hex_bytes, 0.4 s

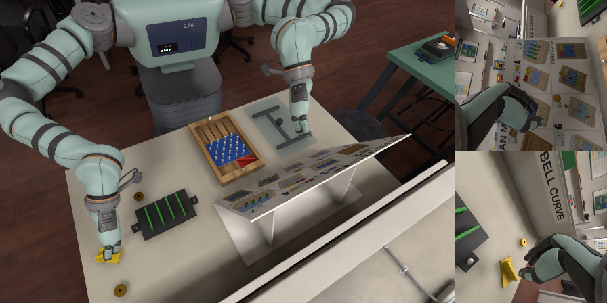R -252 580 121, -37 91 -16, 40 0 -92, 15, tips 13 26 105, 18 53 105, 4 53 106. L 205 429 363, 47 88 -6, 14 0 99, 14, tips 12 -26 105, 18 -52 105, 4 -52 105. Base. Camera 653, 4 83 56, 100 -4 0

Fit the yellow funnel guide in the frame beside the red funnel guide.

80282892A81A802841D1E800800800800800800800800800800800800800800800D5E800800800800800800800800800800800800
